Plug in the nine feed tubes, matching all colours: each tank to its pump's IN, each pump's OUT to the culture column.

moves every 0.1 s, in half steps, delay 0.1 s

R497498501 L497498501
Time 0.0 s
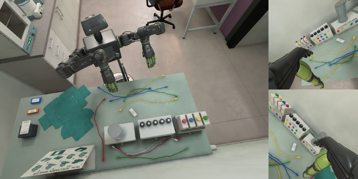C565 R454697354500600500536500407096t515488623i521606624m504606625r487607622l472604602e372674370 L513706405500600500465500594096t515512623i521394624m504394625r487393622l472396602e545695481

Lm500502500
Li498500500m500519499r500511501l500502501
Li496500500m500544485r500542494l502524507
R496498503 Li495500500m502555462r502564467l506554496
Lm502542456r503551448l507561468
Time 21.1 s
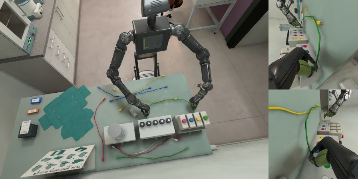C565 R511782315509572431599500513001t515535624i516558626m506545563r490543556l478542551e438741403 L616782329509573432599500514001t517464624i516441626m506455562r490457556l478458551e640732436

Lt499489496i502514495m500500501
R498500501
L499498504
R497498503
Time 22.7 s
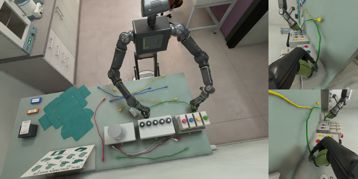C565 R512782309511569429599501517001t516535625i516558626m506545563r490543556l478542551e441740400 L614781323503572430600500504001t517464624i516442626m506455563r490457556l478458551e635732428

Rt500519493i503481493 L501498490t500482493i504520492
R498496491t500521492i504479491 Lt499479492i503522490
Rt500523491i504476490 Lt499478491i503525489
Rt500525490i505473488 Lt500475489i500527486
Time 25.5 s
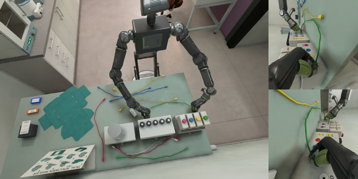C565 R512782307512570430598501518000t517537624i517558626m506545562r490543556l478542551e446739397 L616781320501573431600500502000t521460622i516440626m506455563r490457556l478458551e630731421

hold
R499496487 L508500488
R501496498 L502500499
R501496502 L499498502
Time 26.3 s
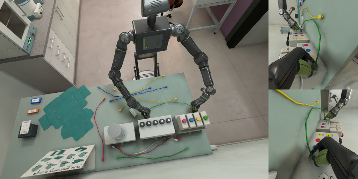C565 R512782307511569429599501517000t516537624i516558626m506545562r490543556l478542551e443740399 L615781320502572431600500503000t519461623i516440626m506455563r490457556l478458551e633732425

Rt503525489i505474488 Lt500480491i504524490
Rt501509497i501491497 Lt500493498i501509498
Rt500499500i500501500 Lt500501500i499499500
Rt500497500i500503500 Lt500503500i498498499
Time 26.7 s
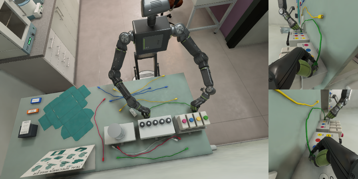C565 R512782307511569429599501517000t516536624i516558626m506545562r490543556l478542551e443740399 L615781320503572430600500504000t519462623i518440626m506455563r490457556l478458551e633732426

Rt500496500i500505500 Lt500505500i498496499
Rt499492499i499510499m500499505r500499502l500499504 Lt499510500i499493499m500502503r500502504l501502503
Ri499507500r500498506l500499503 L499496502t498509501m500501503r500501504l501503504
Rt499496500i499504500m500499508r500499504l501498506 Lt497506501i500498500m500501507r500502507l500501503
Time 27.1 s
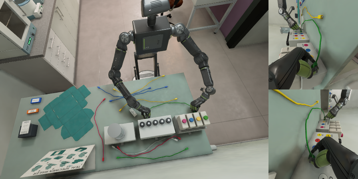C565 R512781308511569429599501517007t516532625i516562626m506545563r490543556l478542551e443740399 L615782320503572430600500504005t519466623i515436626m506455563r490457556l478458551e633732426

Rl500500503 Lm500500504r500500504l501502503
R497498503i500499500m500501504r500500502l500501503 Lr500500504l501502503
R496496505m500500502l500500502 L498494506m500500502r500500502l501502503
R495486519500502500500m500500502r500500502 L496488515500494500500r500500502l500500502
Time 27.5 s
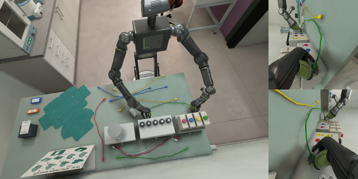C565 R512781308511569429599501517014t515526624i515568626m506543571r490541561l478540556e443740399 L616782320503572430600500504014t516473624i515432626m507456569r490459563l479461556e633732426

R492476535500506500500m500500502r500500502 L493482525500488500500m500500502r500500502e528494535
R486472542500512500500m500500502r500500502l501500501 L490478535500478500500m500500502l500499501e539488546
R482472543501516498500r500500502l501500501 L488476536498468499500m500500502r500501501l500500501
R476470541501518498500 L482476536498464499500m500500502l500500501
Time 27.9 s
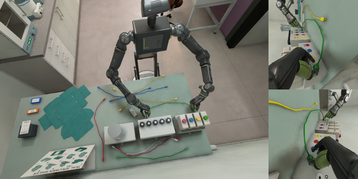C565 R510778314508569428599501512014t515526624i515567626m507543573r490541564l478540558e436740403 L615778325510572431599500514014t516473624i515433626m507457571r490459565l478461558e640731433

R471472538500520500500r500499501l500499501 L478476535500464500500m500500502e523490535
R466476534500520500500r500499501 L476476535499462502500e506512533
R462478533500520500500 L474478532499462502500e494528529
R459480530501520498500 L475478530500462500500
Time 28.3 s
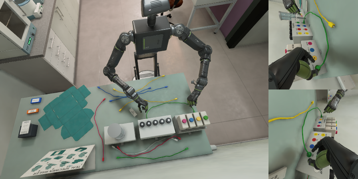C565 R504772322498569428600500497014t515526624i515567626m507543574r490540565l479539560e429741410 L611774333528572436592499540014t516473624i515433626m507457573r490460566l478461559e645729443

R455484527501520498500 L475480530498460499500
R452484524502520501500 L473480530498460499500
R452488522502518501500 L471482529498460499500
R449492519500518500500 L470484527498462499500
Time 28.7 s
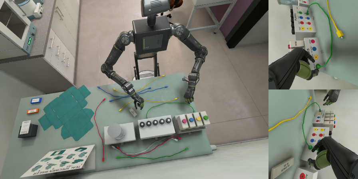C565 R494768328488570429598499482014t515526624i515567626m507543574r490540566l478539560e423741418 L606770340545572447576500565014t516473624i515433626m507457574r490460566l478461559e640738446

R450494517500520500500 L466488526500462500500
R450496515500520500500 L464492525501462498500
R449498513500520500500 L462494525499462498500
R447502510502520501500 L461498522498462499500
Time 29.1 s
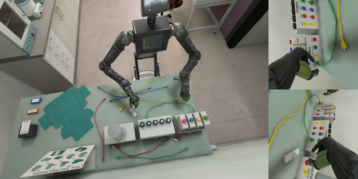C565 R484767331479570432595499470014t515526624i515567626m507543574r490540566l478539560e418740425 L601767346557572460557500582014t516473624i515433626m507457574r490460566l478461559e629749444

R448504508502518501500 L461502520500462500500
R448506507500518500500 L462510517501462498500
R450510507500520500500 L463514515501462498500
R451514505500520500500 L465518513500462500500
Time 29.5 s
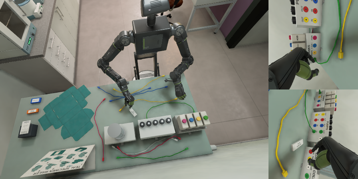C565 R471768333470571436590499456014t515526624i515567626m507543574r490540566l478539560e414739431 L593768351566572478531500595014t516473624i515433626m507457574r490460566l478461559e614756438

R453518504500520500500 L468522510498462499500
R456522502500520500500 L473530507498462499500e443504474
R460528503500520500500 L480534505500464500500e452498472
R466532501500518500500 L487534501500464500500e453498477
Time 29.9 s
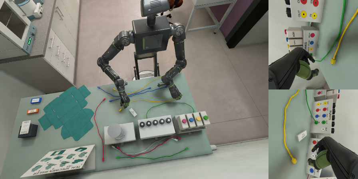C565 R458773334460571443581499441014t515526624i515567626m507543574r490540566l478539560e413740436 L584774354570572501498500600014t516473624i515433626m507457574r490460566l478461559e599759433

R473536501500516500500 L491534502500468500500
R484538500499512502500 L495534503500478500500
R491536502499506502500 L498530501500488500500
R499520502500502500500 L499518502
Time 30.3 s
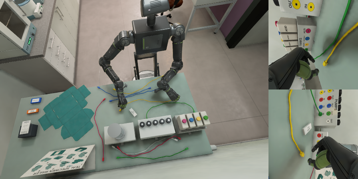C565 R452782334453571448573499432014t515526624i515567626m507543574r490540566l478539560e416745439 L582782355568571517475500597014t516473624i515433626m507457574r490460566l478461559e590759430

R501504502
hold
hold
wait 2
R504496501
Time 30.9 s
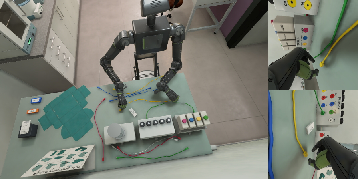C565 R451785334453572449573499431014t515526624i515567626m507543574r490540566l478539560e417746440 L581785355567571519474500596014t516473624i515433626m507457574r490460566l478461559e589759430

hold
R503496503
hold
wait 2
R499516498502500501500 L498518499498502501500
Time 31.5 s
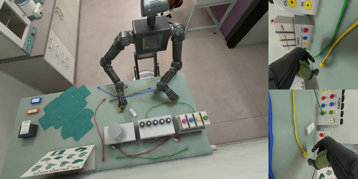C565 R452785334453572449573499432014t515526624i515567626m507543574r490540566l478539560e417746440 L581785355567571519474500596014t516473624i515433626m507457574r490460566l478461559e589759430

R495536496 L494536500
R497538497 L496536501
R500528500 L500526500500502500500
R501512502 L501514502
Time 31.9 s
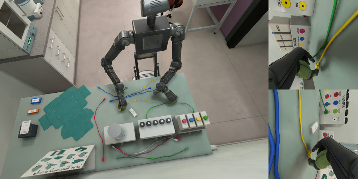C565 R451791333453572449573500432014t515526624i515567626m507543574r490540566l478539560e419748440 L580790355567572518474500597014t516473624i515433626m507457574r490460566l478461559e588760431

hold
R501502502t501500500
hold
Rt501505500i501494500 Lt500495500i500506500
R501500502
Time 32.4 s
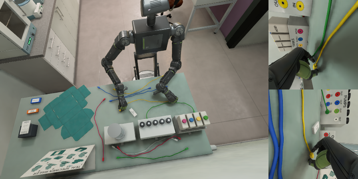C565 R451792333453572449573500432014t514526624i515567626m507543574r490540566l478539560e420748440 L580792355567572517475500597014t514473624i515433626m507457574r490460566l478461559e588760431

Rt501505500i501494500 Lt501495500i501507500
Rt501505500i501492499 Lt501496500i501508499
R499500504t500504500i501492499 Lt500496500i501508499
Rt500504500i501493500 Lt500496500i501508499
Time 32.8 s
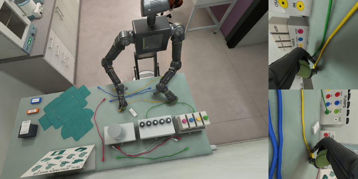C565 R451792333453572449573499432006t515532624i515562626m507543574r490540566l478539560e420748440 L580792354568572517475501597006t515468624i515438626m507457574r490460566l478461559e588760431

Lt500495500i501507500
Rt501505498i501494498 Lt501497499i501506498
Rt501511496i502489495m500500497r500500497l501500497 Lt501491497i502510496m500500498r500500498l501499498
Rt502515495i503485494 Lt502486494i503515493m500500497r500500497l501499497
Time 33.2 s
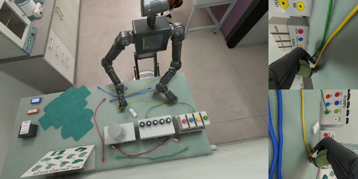C565 R451792333453572449573499432002t515533625i516558627m507543574r490540566l478539560e420748440 L580792354568572517475501597002t515466625i515441627m507457574r490460566l478461559e588760431

Rt502513495m500500497r500500497 Lm500500497
R501496504t502516494i503482493m500500497r500500497l501500497 L501496502t502483494i503519493m500500497r500500497l501499498
R501474504t503524490i505475488m500500497 L502472494499502502500t503476490i505526488m500500497r500500497l501499498
R501444504502498501500t502521492i504477490m500500497r500500497 L503444482499504502500t502478492i504523490m500500497l500500498
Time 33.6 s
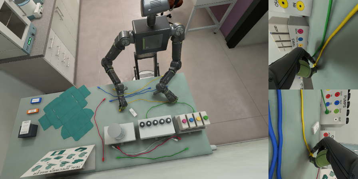C565 R451792333453572449573500432000t515535624i516558626m507543570r490540562l479539556e420748440 L580792354568572517475500597000t515465624i516442625m507457570r490460563l479460556e588760431

R503418503499496502500t502514496i503485494m500500497r500500497l500500498e474470489 L503420474500504500500t502485495i503516494m500500497r500500497l500500498
R505408505499494502500t501511497i502488496m500500497l500500498e473466486 L501408467500506500500t502488497i502512496m500500497l500500498
R508404510500492500500m500500497r500501498l500501498 L494404461500510500500m500500497r500499497l500499498
R511404511500490500500m500500497 L491406458500514500500m500500497l500499498
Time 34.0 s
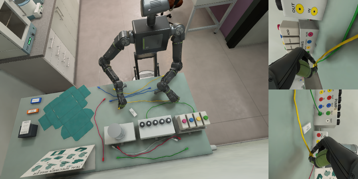C565 R451777334453572448575500434001t515535624i517557625m507544567r490540559l479539553e414742438 L581777348568572514479501598000t514465624i517442626m507456567r490460559l479460553e589756425

R525408513500488500500r499501499l500501499 L490408460500516500500i501513495r500499498e503462451
R541412516500486500500 L496410468500518500500
R560418516502484501500t502512496m500501499r499501499l500501499 L502418478500522500500m500499499r500499499l500499499
R572428516502482501500 L508428488500522500500
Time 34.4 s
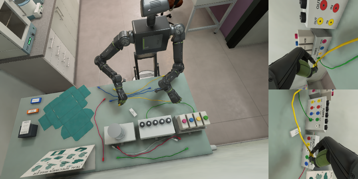C565 R457757336459572444580500441001t515534624i516557626m507544564r490541557l479540552e409733433 L578756339569572506491500600001t515465624i516442626m507456564r490459557l478459552e589749415

R585444515500482500500 L514444502500522500500
R592458513500484500500r500501499l500501499 L519458515500522500500t502487496r500499499
R596466512500486500500 L523468523500520500500
R601472511500486500500 L526472528500518500500
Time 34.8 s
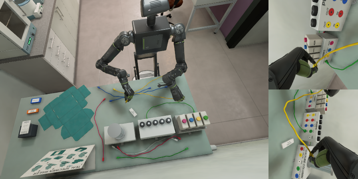C565 R475744339466572439588501452002t515535624i516557626m507545563r490542557l478541551e415735422 L581744338569572494509500600002t515465624i516443625m507455563r490458556l478458551e594746413

R601474509501486498500 L527476528502518501500
R599474509501486498500 L527476528502518501500
R599476509500486500500 L525474530500518500500
R601476511498484499500 L525474530500520500500
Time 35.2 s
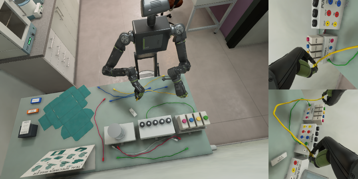C565 R497738340473572436592501462002t515535624i516557626m507545563r490542556l478542551e429739408 L586738343568572484523500597002t515465624i516443626m507455563r490457556l478458551e603747417

R601474511499484498500 L526476528500520500500
R599474509501486498500 L526476528500518500500
R599478509500486500500 L526478528502520501500
R600484507500484500500 L527486524502524501500
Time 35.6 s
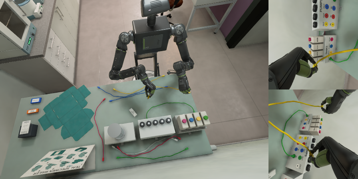C565 R517734342480572434596500471002t515535624i516557626m507545563r490542556l478542551e446739397 L591734348565572475536500593002t515465624i516443625m507455563r490457556l478458551e611747421

R591500500500482500500 L524500517502528501500
R578516495500482500500 L523516508502532501500
R559534489501484498500t502514495i503485494r500501500 L518534497500536500500
R540548484499486498500t502517494i503482493 L512548487500536500500i502512496
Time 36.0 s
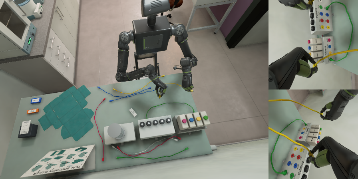C565 R541734342488572432599501485002t515535624i516557626m507545563r490542556l478542551e461738391 L597734352557572461556499583002t515465624i516443625m507455563r490457556l478458551e620748430

R520560481499486498500t502519493i503480491 L508558479500536500500t503484495i503515495
R508566477501486498500t503522492i504478490 L507566475500536500500t503482493i503517493
R503570476500488500500t504524490i505476488 L505570472500536500500t503479492i503520492
R500572477500488500500t502517494i503483493m500501499 L504572470500538500500t504477491i504523490
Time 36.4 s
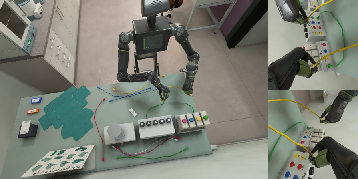C565 R547746337496572431600501495001t515535624i516557625m507545563r490543556l478542551e461741394 L599746347545572447577499564001t515465624i517442626m507455563r490457556l478458551e628749442

R500572477501488498500t502511497i502489496 L504574470502538501500t504475489i505525488
R501572475501488498500 L504572470502536501500t504474489i505526488
R501572475498488499500 L505572468500536500500e505492491
R501572475498488499500t502514495i502487495 L505572468500536500500e495496480
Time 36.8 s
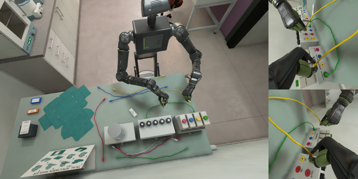C565 R548763331502572431600501504002t515534624i516557625m507546562r490543556l478542551e459744397 L600763339528573437592499540000t515464624i516443626m507455563r490457556l478458551e632747445

R500566471500490500500t502513496i502489496 L505566468499534502500
R502558469500490500500 L504556464498530501500t504477490i504524489r499499500
R503542466t502514496i502487495 L502542461498518499500t503484494i503517493m500499499
R502524463501498498500t502512497i502488496 L502524463501508498500t502488496i501512495
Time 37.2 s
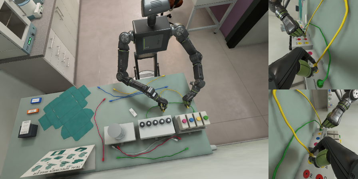C565 R549778324508572431599501512002t515534624i516557625m507546562r490543556l478542551e460744397 L601778331511572432599500516000t515464624i516443626m507455563r490457556l478458551e630746439

R500506477t502512496 L501508480t503486495i502515494
R499500496 L499498496t502488496i501513496
Li502513496
L497496503
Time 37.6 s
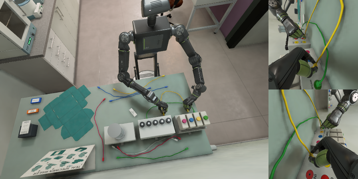C565 R550782319509572431599500513002t515535624i517557626m507546562r490543556l478542551e463742395 L601782325509572432599500513002t516465624i516442626m507454562r489457556l478458551e627745434

hold
hold
R498498501
R496500501 L496498499
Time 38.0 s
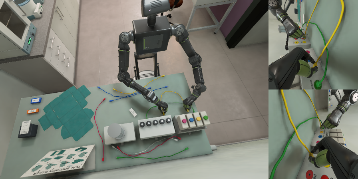C565 R550782319509572431599500513002t515535624i517557626m507546562r490543556l478542551e463743395 L601782326509572432599499513002t516464624i516442626m507455562r489457556l478458551e627745434

hold
hold
L497496503
hold
R498496499 L498498499500502500500
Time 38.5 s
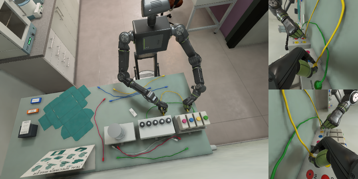C565 R550782319509572431599500513002t515535624i517557626m507546562r490543556l478542551e463743395 L601782325509572432599500513002t516464624i516442626m507455562r489457556l478458551e626745433

R502494492502502501500 L500496492502504501500
R504492487 L499494487502506501500
R504492487500502500500 L501494490
R503496490500502500500 L500496492502504501500
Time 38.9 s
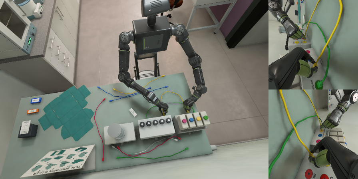C565 R550782317508573432599501512002t515535624i517557626m507546562r490543556l478542551e465741394 L601782324507573432599500510002t516464624i516442626m507455562r489457556l478458551e626744431

R500496492 L500496492
R498496491 L498496491
R498496491 L498498493
R500498494 L500496492t500488496i503515494
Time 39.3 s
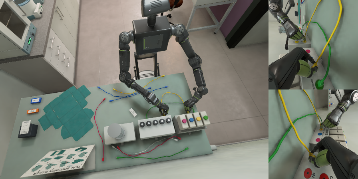C565 R551781314507573432599501511002t515535624i517557626m507546562r490543556l478542551e466740393 L601782321505574433600500508002t517464624i516442626m507455562r489457556l478458551e624743428

R498498491t502513496i501486495 L503496490t499485495i503518493
R498498491t503515495i502484493 L503496490t500482494i504520492
Rt502518494i503481492 Lt500479492i504522490
Rt502521492i504479491 L500498492t500477491i503525489
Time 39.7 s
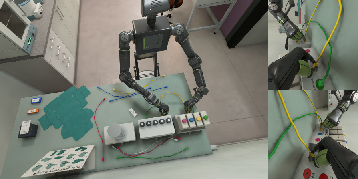C565 R551781314507573432599501512002t517535624i516557625m507546562r490543556l478542551e468740392 L601781321505574433600500508001t517464624i517442626m507455562r489457556l478458551e624742426

Rt501524491i503477490 Lt500475489i501527486
Rt501526489i504475488 Lt501475489i505527487
hold
hold
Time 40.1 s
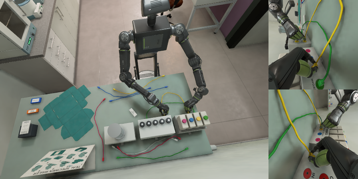C565 R551781314507573432599501512001t518535624i518557625m507546562r490543556l478542551e468739392 L601781321505574433600500508001t517464624i517443626m507455562r489457556l478458551e624742426

hold
R494498490t501526489i505473487 L503496490t501474488i505528486
R494498486t501527488i505472486 L504496487t501473488i505529486
R493496479i506472486 L503496482i505529485
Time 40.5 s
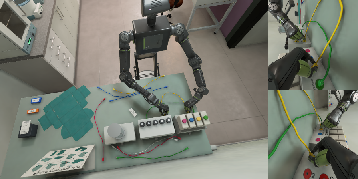C565 R551781314507573432599501512001t517536624i516557625m507546562r490543556l478542551e468739392 L601782320505574433600500508000t517464624i516443626m507455562r489457556l478458551e623742426

R492498475 L504496478
R493498473 L506498477
R491500471 L507498475t502472488
R489502472
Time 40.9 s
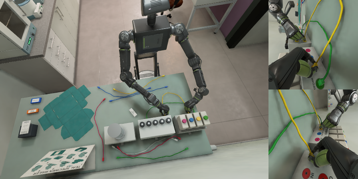C565 R551781313508573432599500512000t518536624i516557625m507546562r490543556l478542551e469738391 L602781320505574433600500508000t517464624i517443625m507455562r489457556l478458551e622742424

R487504473 L508498477
R487504473 L510498478
hold
hold
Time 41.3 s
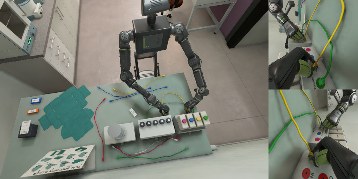C565 R551781312508573433599500512000t520537623i516557625m507546562r490543556l478542551e470738391 L602781319505574433600501507000t518463624i517442626m507455562r489457556l478458551e622741423

R483504472
R481506472
R479506469
R479508469
R483508472
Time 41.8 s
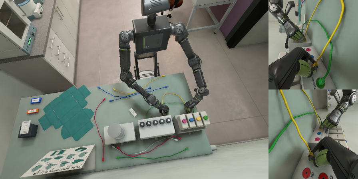C565 R551781311509573432599500513000t519537623i516558626m507546562r490543556l478542551e469738390 L602781319505574433600501507000t518463624i517442626m507455562r489457556l478458551e622741423

R480504474
R480506474
R478506473
hold
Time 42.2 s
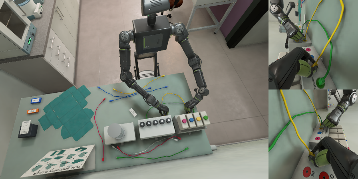C565 R551781311509573432599500513000t519537623i516559626m507546562r490543556l478542551e469738390 L602781319505574433600501507000t518463624i517441626m507455562r489457556l478458551e622741423

hold
R485506486 L502498492
R491506495 L498498499
R494506500 L497498503
R493504502 L496498505498498499500
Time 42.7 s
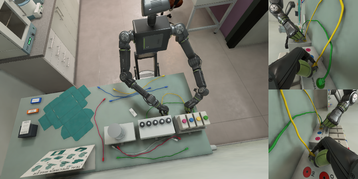C565 R551781311509573432599500513000t518537623i516559626m507546562r490543556l478542551e468739391 L602781319505574433600500508000t517463624i517442626m507455562r489457556l478458551e623742424

R493504502
Rt502527488i506471486
hold
Lt502479492i504522491
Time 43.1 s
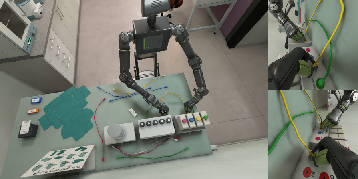C565 R551781312508572432599500512000t517537624i516558626m507546562r490543556l478542551e468739391 L602781319506573432600500509000t517464624i516442626m507455562r489457556l478458551e623742426

Lt501487496i502514495r500500499
hold
L497496503
L496496505
Lt502484494i502516494
Lt502481493i503518493
